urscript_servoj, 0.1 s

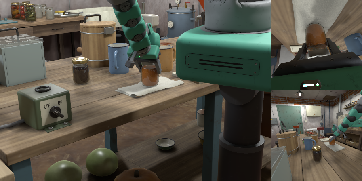R joints 23 19 -36 31 -3 -1 123, 442 -244 72, 12 -60 -79, 98 18 1, 66. Torso joints 493. Camera -263 912 432, 53 -79 -31, -84 -55 -3
servoj([0.3984, 0.3235, -0.6320, 0.5485, -0.0467, -0.0190, 2.1423])
rq_move(102)
set_torso([0.493])

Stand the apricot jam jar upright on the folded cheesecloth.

servoj([0.4040, 0.3262, -0.6403, 0.5468, -0.0288, -0.0185, 2.1377])
rq_move(138)
